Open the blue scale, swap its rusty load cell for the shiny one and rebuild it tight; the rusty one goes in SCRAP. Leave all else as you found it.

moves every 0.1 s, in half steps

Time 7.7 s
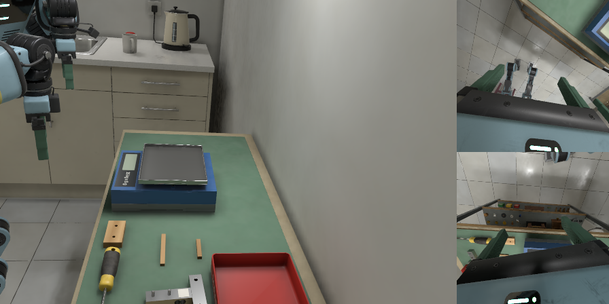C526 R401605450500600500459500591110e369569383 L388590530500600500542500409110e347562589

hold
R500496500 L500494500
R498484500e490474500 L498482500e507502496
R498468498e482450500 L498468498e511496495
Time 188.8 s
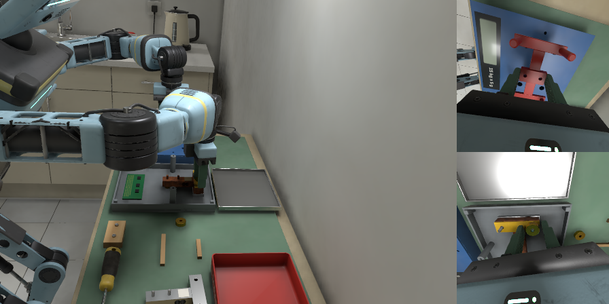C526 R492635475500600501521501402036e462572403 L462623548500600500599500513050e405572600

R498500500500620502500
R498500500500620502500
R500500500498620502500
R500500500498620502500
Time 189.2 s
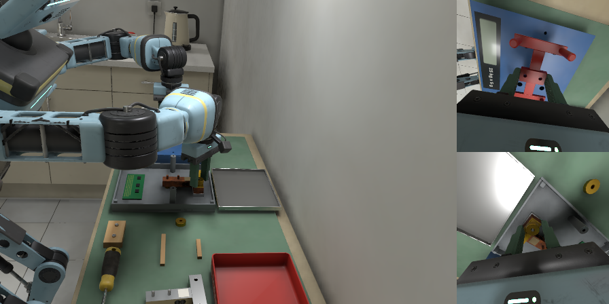C526 R492635475500600500437500422036e462571404 L462623548500600500599500513050e405572600

R500500500500620500500
R500500500500618500464e500490502
R500500500500584500500
R500500500500538500500
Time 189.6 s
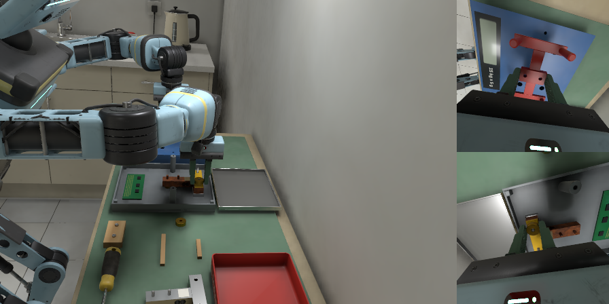C526 R492635475500600500401500490025e462570404 L462623547500600500599500513050e405572600

hold
hold
hold
R500500502500450500500
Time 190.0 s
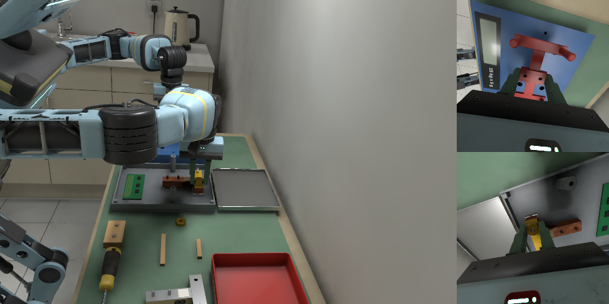C526 R492635475500600500400500490025e462570404 L462623548500600500599500513050e405572600

R500500502500400500500
R500502502500380500500
R500502500500380498500
R500500500500380498500
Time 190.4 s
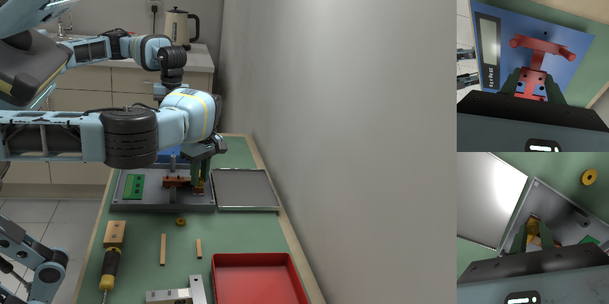C526 R492635475500600500443500418025e462571404 L462623548500600500599500513050e405572600

R500500500500380498500e500502498
R500500500502380500500
R500500500502380500500
R500500500502380498500
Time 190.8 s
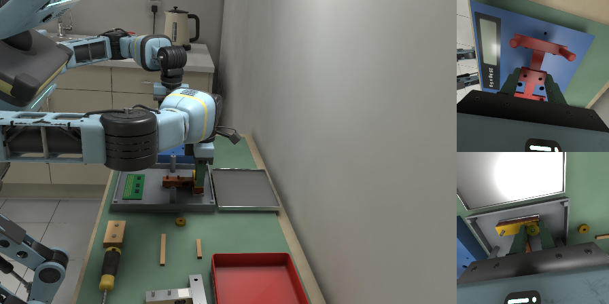C526 R492635475500600500528500404025e462572404 L462623548500600500599500513050e405573600

R500500500502380498500
R500500500502380500500e500496500
R500500500500380500500
R500500498500380498500
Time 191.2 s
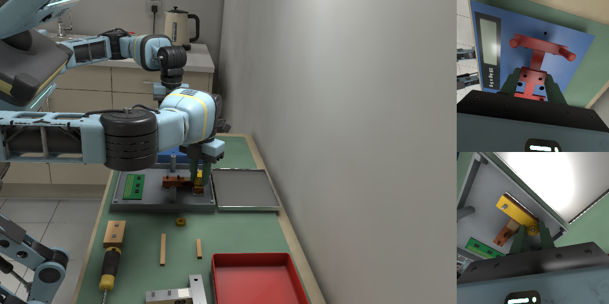C526 R492635475500600500592500461025e462572404 L462623548500600500599500513050e405572600

R500500498502378498500
R500500498500378498500
R500500498500380498500
R500500498500382498500
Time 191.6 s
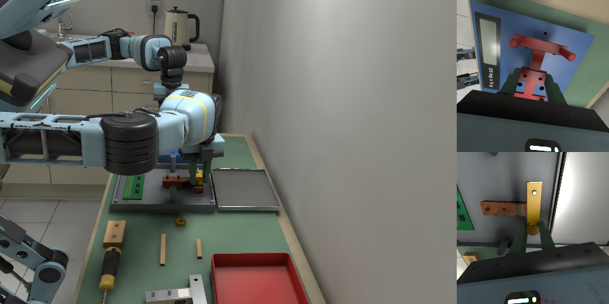C526 R491635475500600500588500548025e462574404 L462623548500600500599500513050e405572600

R502500498500380498500
R502500498500380498500
R502500498502380498500e500496498
R502500500502380498500
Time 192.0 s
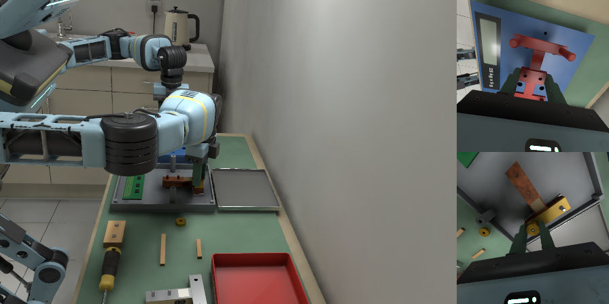C526 R491635475499600500529500596025e462574404 L462623548500600500599500513050e405572600

R502500500502380498500
R502500500502380498500
R502500500502388498500
R502500500502430498500
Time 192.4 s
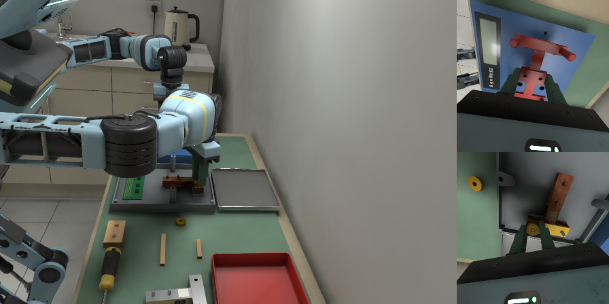C526 R491635475500600500440500580025e462575404 L462623548500600500599500513050e405572600

R502500500502474498511
hold
R500500500500500500500
hold
R500500500500508500500
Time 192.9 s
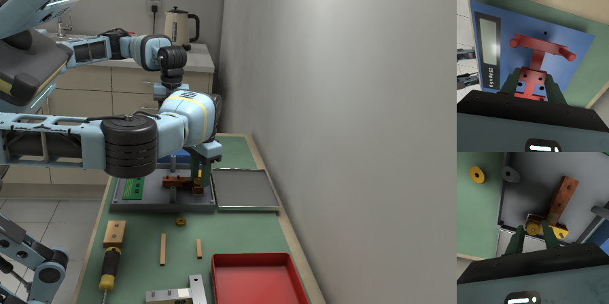C526 R492635475500600500436500577036e462575403 L462623548500600500599500513050e405572600

R500500500500550500500
R500500500500594502500
R500500500500616502500
R500500500500620502500e500492500
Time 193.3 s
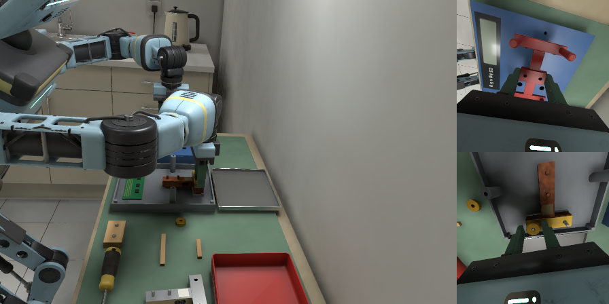C526 R492635475500600500489500599036e462575403 L462623548500600500599500513050e405572600

R500500500500620500500
R500500500500620500500
R498500500500618500500
R500500500500620502500
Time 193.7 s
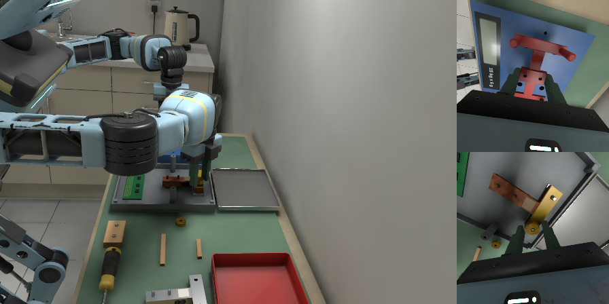C526 R492635475500600500570500572036e462574403 L462623548500600500599500513050e405573600

R500500500500620502500
R500500500500620502500
R500500500500620500500
R500500500500620500500e500492500
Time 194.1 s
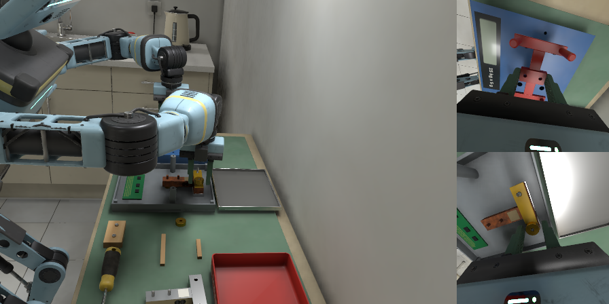C526 R492635475500600500600500490036e462574403 L462623548500600500599500513050e405573600

R500500500500620500500
R500500500500620502500
R500500500500618502500
R500500500500620502500
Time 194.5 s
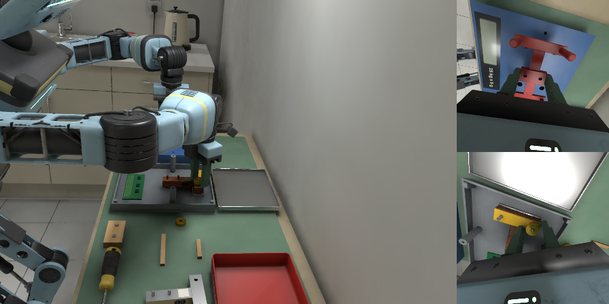C526 R492635475500600501556501417036e462573403 L462623548500600500599500513050e405573600

R500500500500620500500
R500500500498620500500e498488500
R500500500498620502500
R500500500500620502500
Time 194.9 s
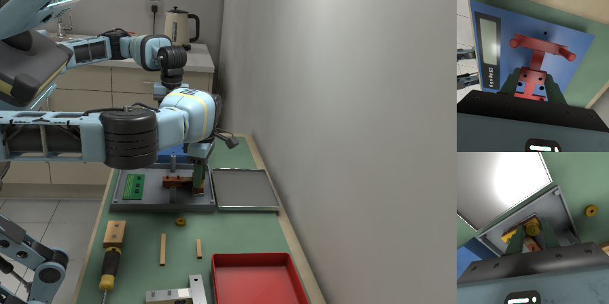C526 R492635475500600500470500405036e462571404 L462623548500600500599500513050e405573600

R500500500500620500500
R500498500500618500500
R498498502500620502500
R500500500500612502464
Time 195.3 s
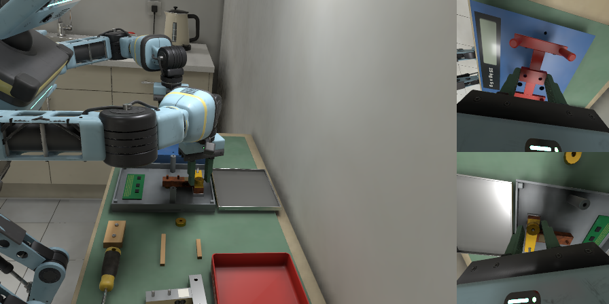C526 R492635475500600500407500463036e462571404 L462623548500600500599500513050e405573600

R500502500500570500500
R500500500500526500500
hold
hold
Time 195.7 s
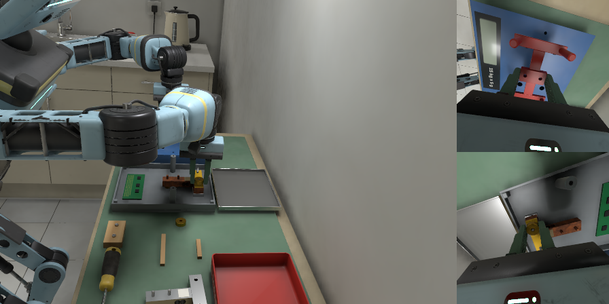C526 R491635475500600500400500494025e462570404 L462623548500600500599500513050e405573600

hold
R500502500500450500500e500498502
R500502498500400500500
R500502498500382498500
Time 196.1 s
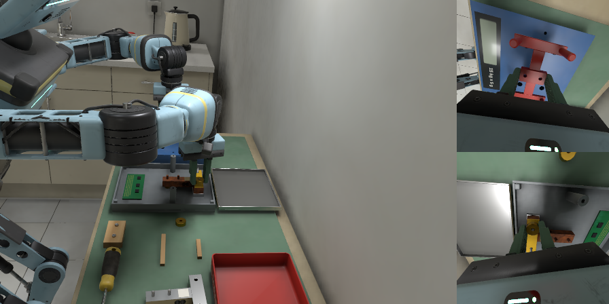C526 R491635475500600500414500449025e462570404 L462623548500600500599500513050e405572600

R500502498500382498500
R500502498500380498500
R500502498502380498500
R500502498502380498500
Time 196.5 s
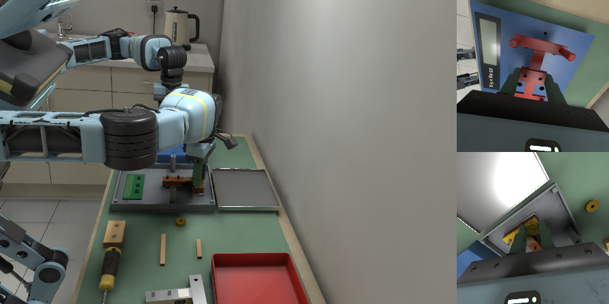C526 R491635475500600500485500401025e462572404 L462623548500600500599500513050e405572600

R500502498502380498500e500498496
R500502498500380498500
R500502498500380498500
R500502498500380500500
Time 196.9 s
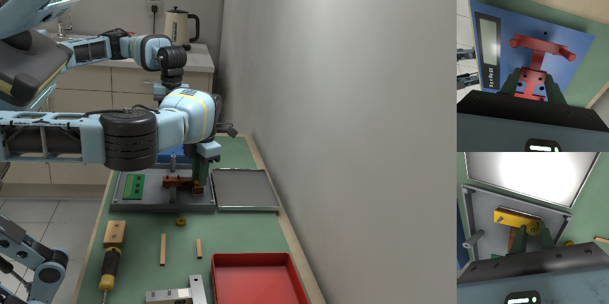C526 R491635475500600500567500426025e462572403 L462623548500600500599500513050e405572600

R500502498500380500500
R500502498500380498500
R500502498500380498500
R500502498500380498500
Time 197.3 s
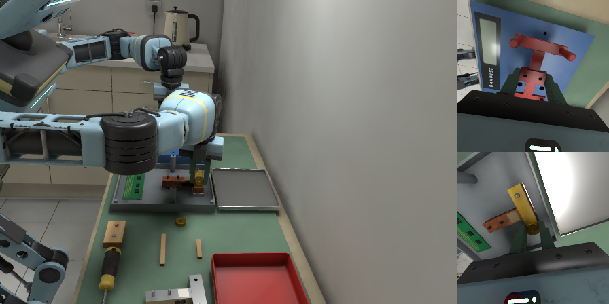C526 R491635475500600500600500506025e462574403 L462623548500600500599500513050e405572600

R500502498500380498500
R500502498500380498500e500500498
R500502498500380498500
R500502498500380498500
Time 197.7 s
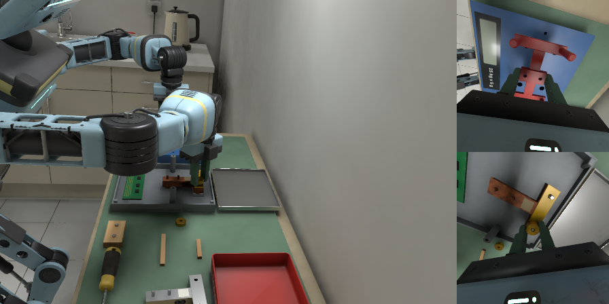C526 R491635475500600500559500581025e462574403 L462623548500600500599500513050e405573600

R500502498500380498500
R500502498500380498500
R500502498500380500500e500500500
R500502498500380500500
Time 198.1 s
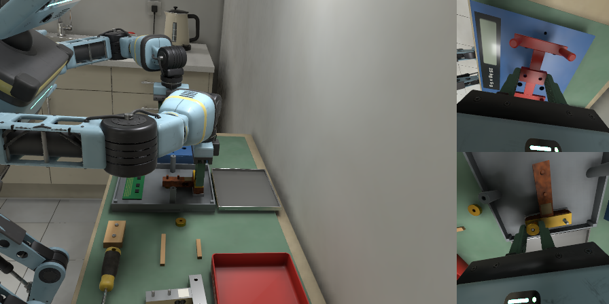C526 R491635475500600500474500597025e462575404 L462623548500600500599500513050e405573600

R500502498502388500500
R500502498500430500500
R500502498500474500511
hold
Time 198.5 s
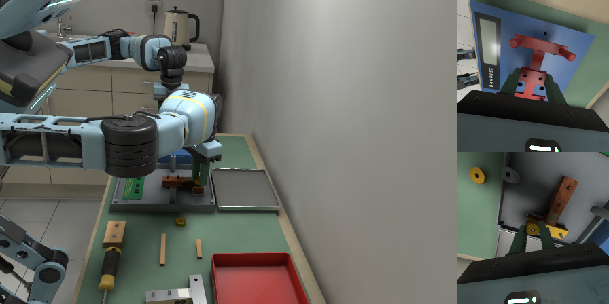C526 R491635475500600500436500577033e462575403 L462623548500600500599500513050e405573600

hold
hold
R500498502500508500500
R500498500500550500500
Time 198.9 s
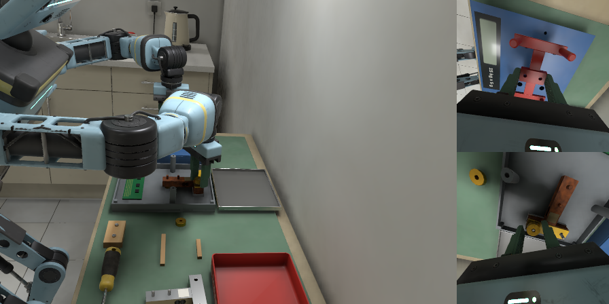C526 R491635475500600500441500581036e462575403 L462623548500600500599500513050e405573600

R500498500500594500500
R500500500500616500500e500492500
R500500500500620500500
R500500500500620502500
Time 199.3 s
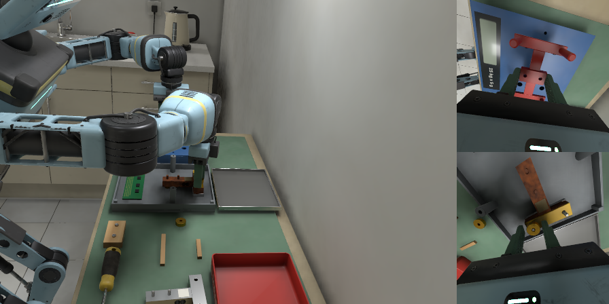C526 R491635475500600500511500599036e462574403 L462623548500600500599500513050e405573600

R500500500500618502500
R500500500500620500500
R500500500500620500500
R500500500500620500500
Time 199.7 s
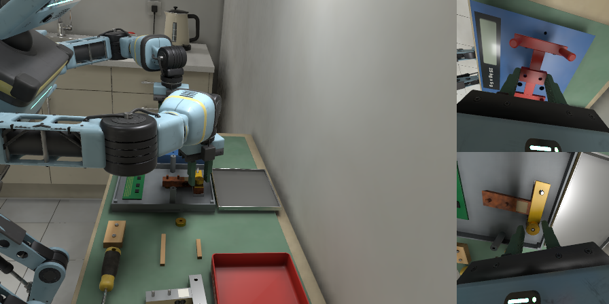C526 R492635475500600500589500545036e462574403 L462623548500600500599500513050e405573600

R500500500500620502500e500494502
R500500500500620502500
R500500500500620500500
R500500500500620500500
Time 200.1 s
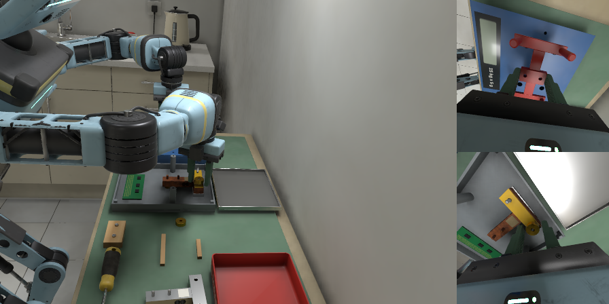C526 R491635475500600500591500458036e462573403 L462623548500600500599500513050e405573600

R500500500500620500500
R500500500500620502500
R500500500500620502500e500492502
R500500500500620502500
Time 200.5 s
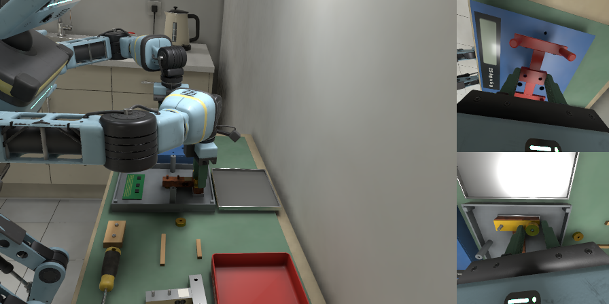C526 R492635475500600500536501407036e462573403 L462623548500600500599500513050e405573600

R500500500500620500500
R498500500500620500500
R500500500500620502500
R500500500500620502500
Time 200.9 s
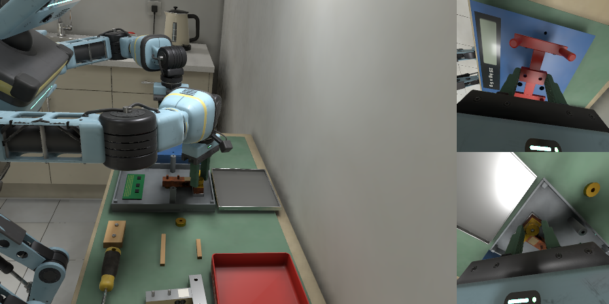C526 R492635475500600501440501420036e462572403 L462623548500600500599500513050e405573600

R500500500498620502500e498488502
R500498500500618502500
R500498500500612500464
R498502500500572500500
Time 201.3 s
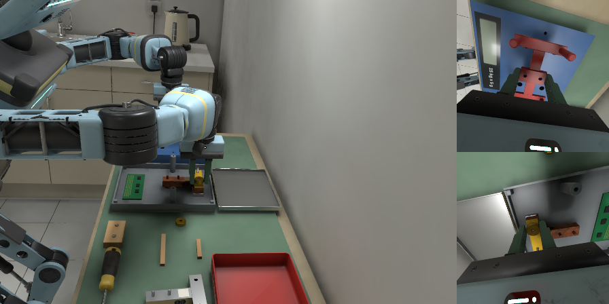C526 R492635475501600500401501489025e462570404 L462623548500600500599500513050e405573600

hold
R500500500500504502500
hold
hold
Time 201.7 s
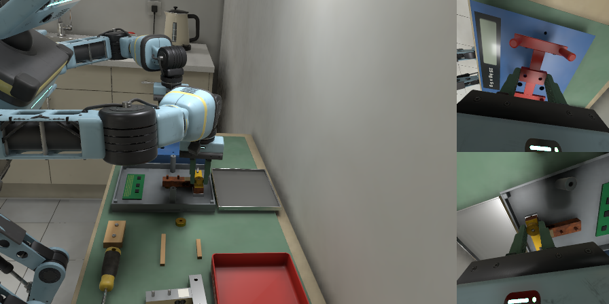C526 R492635475500600500400500494025e462570404 L462623548500600500599500513050e405573600

R500500502500450500500
R500500502500400498500
R500500502500382498500
R500500502500380498500
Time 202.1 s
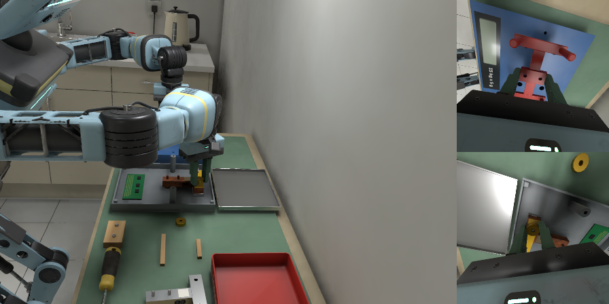C526 R492635475500600500419500441025e462571404 L462623547500600500599500513050e405573600

R498500500502380498500
R498500500502380498500e500500496
R498500500500380498500
R498500500500380500500
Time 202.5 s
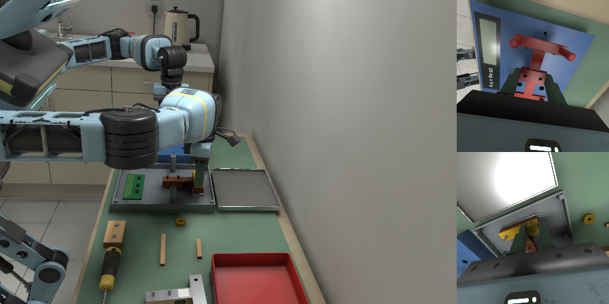C526 R492635475500600500507500400025e462571404 L462623548500600500599500513050e405572600

R498500500500380500500
R498500500500380500500
R498500498500380500500
R498500498502380500500
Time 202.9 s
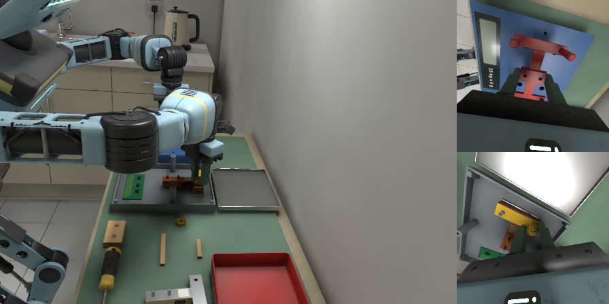C526 R492635475500600500582500443025e462573404 L462623548500600500599500513050e405573600

R498500498500380500500e498498494
R498500498500380498500
R500500498500380498500
R500500498500380498500
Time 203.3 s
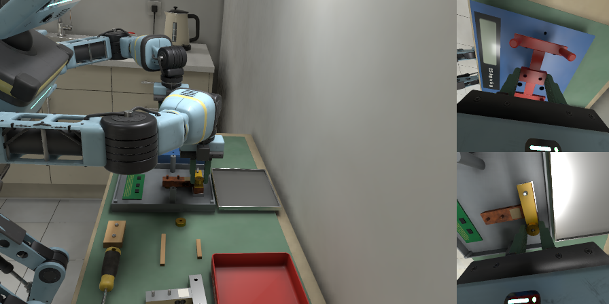C526 R491635475500600500596500528025e462574404 L462623548500600500599500513050e405573600

R500500498500380498500
R500500498500380498500
R500500498502380498500
R502500498502380498500e500496496
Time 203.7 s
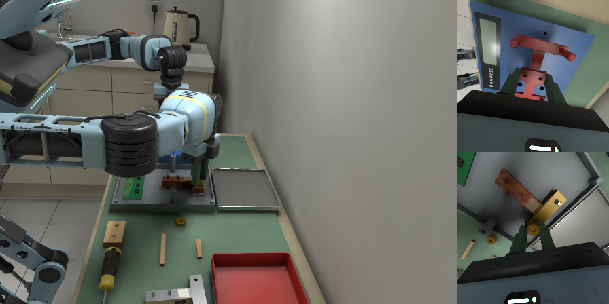C526 R491635475500600500549500587025e462575404 L462623548500600500599500513050e405573600

R502500498502380498500
R502500498500380498500
R502500498500382498500
R502500500502388498500
